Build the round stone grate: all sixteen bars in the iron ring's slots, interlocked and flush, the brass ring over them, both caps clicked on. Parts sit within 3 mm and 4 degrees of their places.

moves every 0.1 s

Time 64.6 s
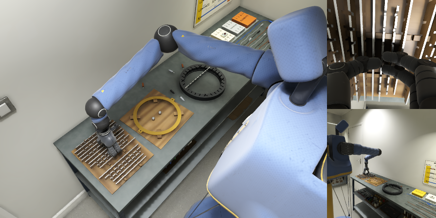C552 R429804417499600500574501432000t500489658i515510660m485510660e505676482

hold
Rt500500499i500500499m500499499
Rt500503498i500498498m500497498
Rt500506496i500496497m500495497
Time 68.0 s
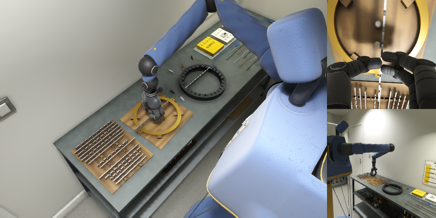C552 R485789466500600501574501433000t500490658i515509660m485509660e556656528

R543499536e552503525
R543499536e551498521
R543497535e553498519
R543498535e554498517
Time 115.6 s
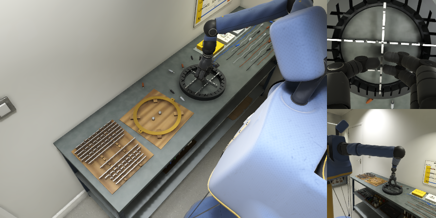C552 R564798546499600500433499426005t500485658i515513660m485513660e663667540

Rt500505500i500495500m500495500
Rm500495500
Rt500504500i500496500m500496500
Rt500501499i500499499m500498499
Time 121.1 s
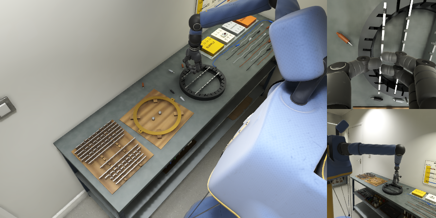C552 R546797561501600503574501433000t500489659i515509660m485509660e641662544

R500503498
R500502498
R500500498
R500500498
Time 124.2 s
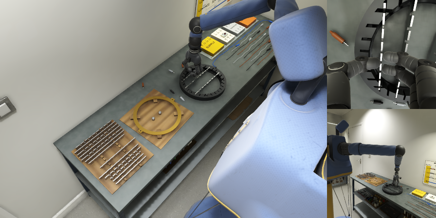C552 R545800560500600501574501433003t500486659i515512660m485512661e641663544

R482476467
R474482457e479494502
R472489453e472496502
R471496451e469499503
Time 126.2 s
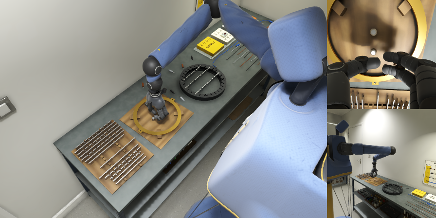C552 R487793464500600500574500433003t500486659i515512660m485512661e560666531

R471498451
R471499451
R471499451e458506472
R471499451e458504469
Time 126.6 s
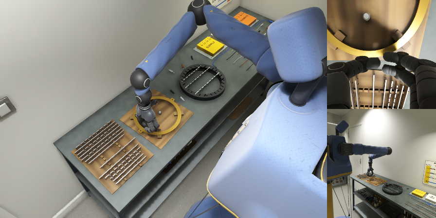C552 R475793444500600500574500433003t500486659i515512660m485512661e541668519

R471499451e455494465
R471499451e455485461
R472500451e459493461
R470496452e464500463
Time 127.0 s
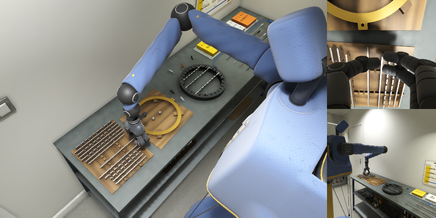C552 R462793424500600500574500433003t500486659i515512660m485512661e521664503

R473501452500500501500e467508463
R473504454e468509462
R475507457
R480510467
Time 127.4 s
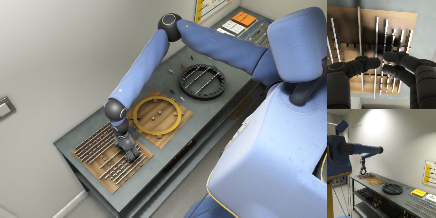C552 R451795405500600500574500433003t500486659i515512660m485512661e508667486

R488510479
R495507490
hold
hold
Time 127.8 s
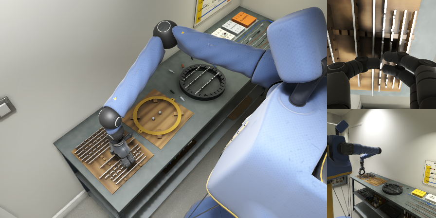C552 R448798399500600500574501433003t500486659i515512660m485512661e505670481

hold
hold
hold
R501500499
hold
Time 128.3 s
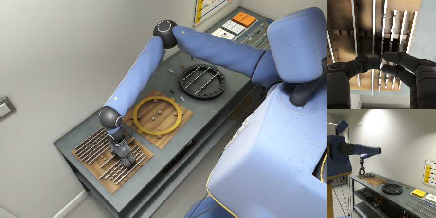C552 R448798399499600500574501433003t500486659i515512660m485512661e505670481

hold
hold
R500504499500501500500
R500510498
R500512498
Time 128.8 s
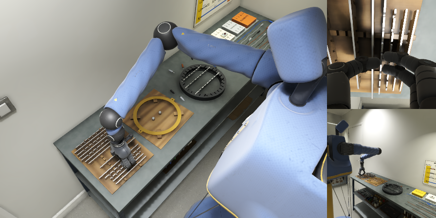C552 R448801399499600500573501432003t500486659i515512660m485512661e505672481

R500510499
R501508499
R501506499
hold
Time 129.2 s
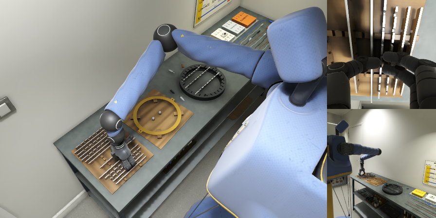C552 R448804399499600500573501432002t500487658i515512659m485512660e505675481

hold
hold
Rt500505500i500496500m500495500
hold
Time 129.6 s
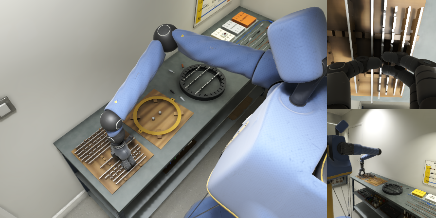C552 R448804399499600500573500432000t500489658i515510659m485510660e505675481

Ri500496501
Rt500500499i500501500m500499499
Rt500502498i500498499m500497498
Rt500505496i500496497m500496496
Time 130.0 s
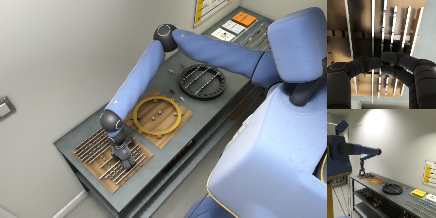C552 R448804399499600500573501432000t500489658i515509659m485509660e505675481

Rm500495497
Rt500506497
hold
hold
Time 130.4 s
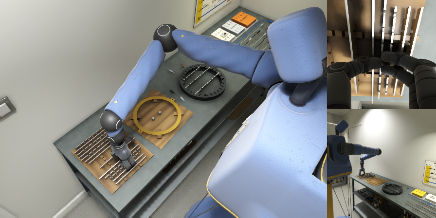C552 R448804399499600500573501432000t500489658i515509659m485509660e505675481

hold
R500499499
R500496499
R501493499
R501493499
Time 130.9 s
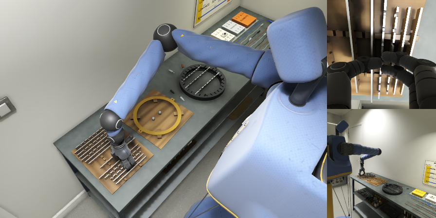C552 R448803399499600500573501432000t500490658i515509659m485509660e505674481

hold
R500497499
hold
hold
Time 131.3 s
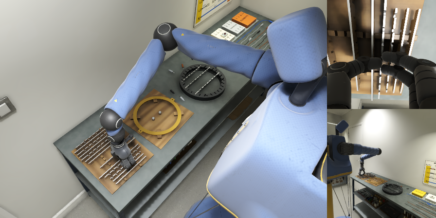C552 R448802399499600500573501432000t500490658i515509659m485509660e505673481

R500492499
R501484499
R501478500
R503478503
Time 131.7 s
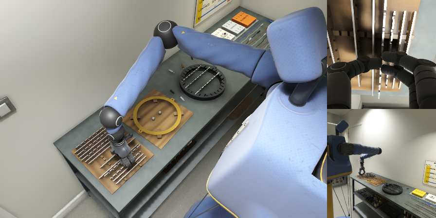C552 R448797399499600500573501432000t500490658i515509659m485509660e505670482

R511479515
R520482528
R527487540500500499500
R530492545e532488539
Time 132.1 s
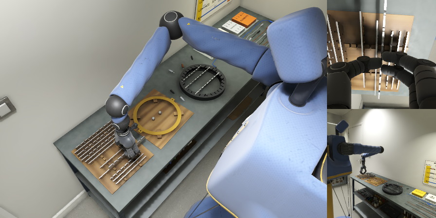C552 R455790410499600500573501432000t500490658i515509659m485509660e513665493

R532496547e535490539
R532497546e537492538
R531498546
R531499545
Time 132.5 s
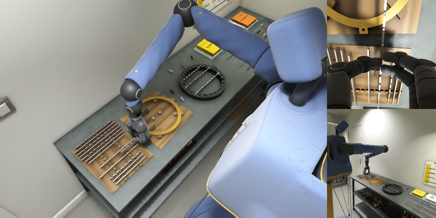C552 R468789430499600500573501432000t500490658i515509659m485509660e528661509

R532499546501500499500
R532499546e541494530
R531498546e545493531
R531498546e548495530
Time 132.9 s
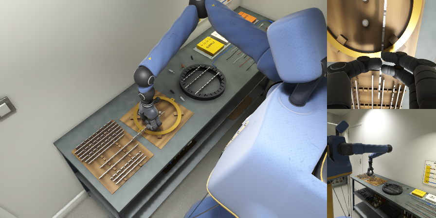C552 R481789450500600501573501432000t500490658i515509659m485509660e547659523

R531498546e549496528
R532499545e549498525
R531497546e550497523
R531499546e549497520
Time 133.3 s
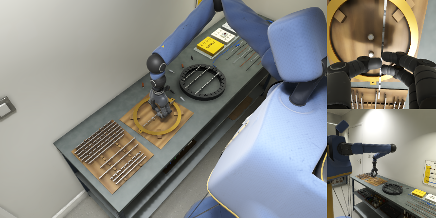C552 R494789470500600501573501432000t500490658i515509659m485509660e567657534

R531498546501499499500e549496518
R531498545e551496517
R531498545e552497515
R531498546e553498513
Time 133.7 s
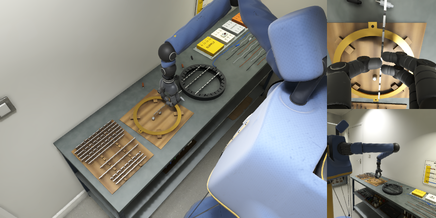C552 R507789490500600501574501433000t500490658i515509659m485509660e589655541

R531499546e550498510
R531498546
R530497546
R531498546
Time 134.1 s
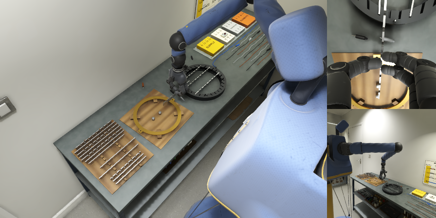C552 R520789510501600501574501433000t500490658i515509659m485509660e610655545

R531499546e544500502
R531499545e543499501
R530497546e540500499
R531497546e538501498
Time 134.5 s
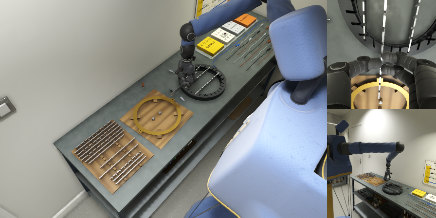C552 R532789528501600501574500433000t500490658i515509659m485509660e628654545

R531499546e536502498
R530499546
R529504543e530512497
R527508538e528520497
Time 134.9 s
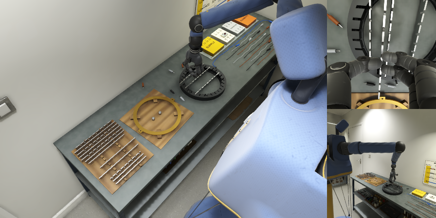C552 R546790550501600501574500433000t500490658i515509659m485509660e642656544

R518511526502500500500
R509512513
R502509502
Rt500507496i500495498
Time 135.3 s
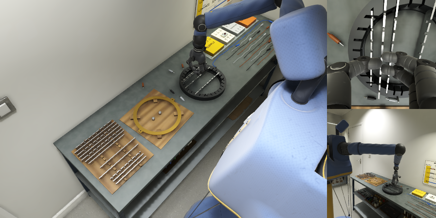C552 R551796558501600502574501433000t500490658i515509659m485509660e647660543

R499498498
hold
hold
hold
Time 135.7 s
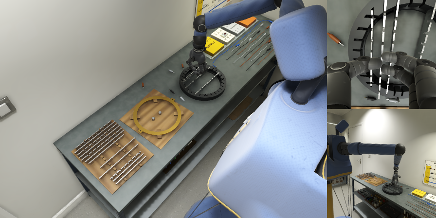C552 R551796558501600503574501433000t500490658i515510660m485509660e647661543

R499499498500500499500
R499501498
R499502499
R500502499
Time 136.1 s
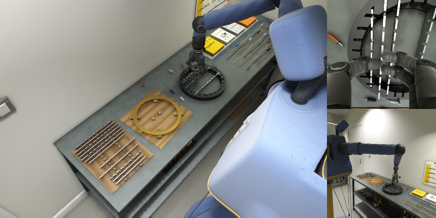C552 R551797558502600503574501433000t500490658i515510660m485509660e645661544

R500501498
R500501498499500501500
R501501498498500502500
R501500499
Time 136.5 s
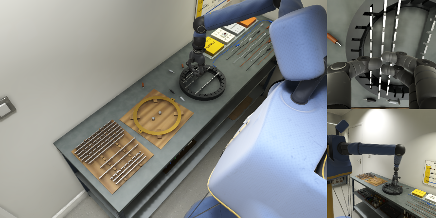C552 R551798557501600501574500433000t500490658i515510660m485509660e646662544

hold
hold
Ri500494496m500494497
hold
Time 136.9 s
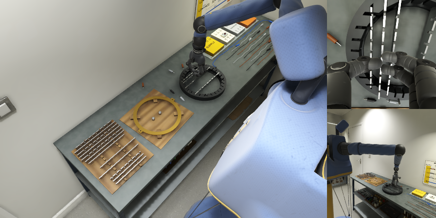C552 R551799557500600501574501433000t500490658i515510660m485509660e647662544

hold
hold
R500497498
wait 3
R500502499
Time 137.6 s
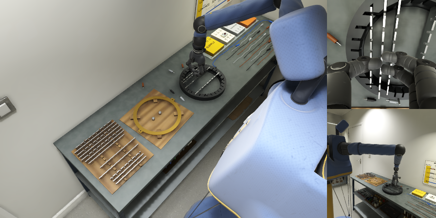C552 R551798557500600501574501433000t500490658i515509660m485509660e647662544

R501506499
R501508499
R501507499
R500504498
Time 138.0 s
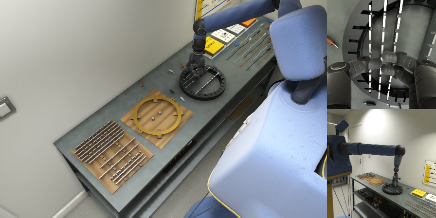C552 R551803557500600501574500433000t500490658i515509660m485509660e646663544

R500501498
R500499498
hold
hold
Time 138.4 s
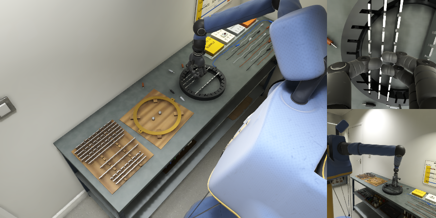C552 R551803557500600501574501433000t500490658i515509660m485509660e646664544

hold
R500498499t500503498i500497499m500497499
Rt500500499i500499500m500499500
Rt500498500i500502500m500502500
Rt500497500i500503500m500503500
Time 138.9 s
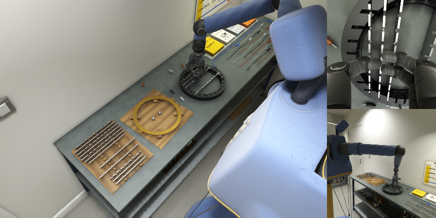C552 R551803557500600501574501433000t500489658i515510660m485510660e646664544

Rt500496501i500504500m500504500
hold
Rt500498500
hold
R500494498
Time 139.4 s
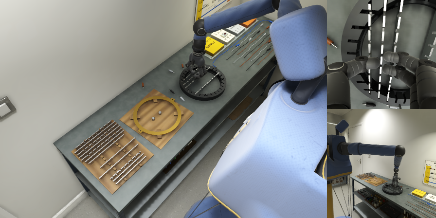C552 R551803557500600501574501433005t500486659i515513660m485513660e646664544

R499486496
R493478488
R485475474e491492501
R477479461499500499500e482491503
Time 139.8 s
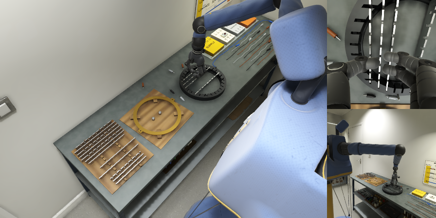C552 R549797554500600501574501433005t500485659i515513660m485513660e645661544

R473487455e474494504
R471493452e469498504
R470497451e464502503
R470498451499500499500e464503503
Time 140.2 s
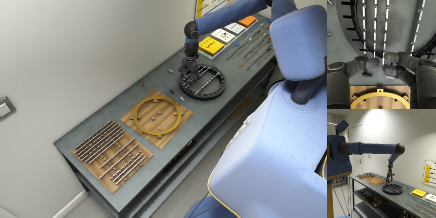C552 R536793533501600501574500433005t500485659i515513660m485513660e632659545

R471498451e460504501
R471498451e458501500
R471499451499500499500
R471498451
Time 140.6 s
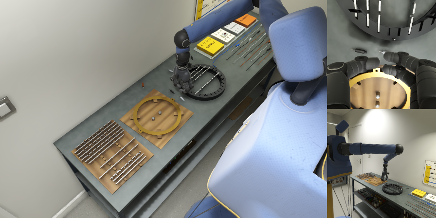C552 R524792513502600500574499433005t500485659i515513660m485513660e614660545

R471500451
R471499451499500500500e455504494
R471499451e453502492
R470498451499500500500
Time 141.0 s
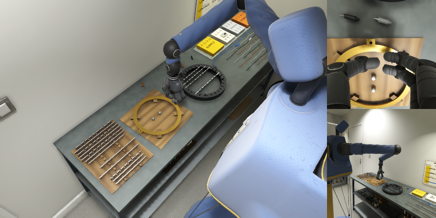C552 R511793493502600499574498433005t500485659i515513660m485513660e594661543

R470498451
R470498451499500499500
R471499451e452505485
R471499451e452505482
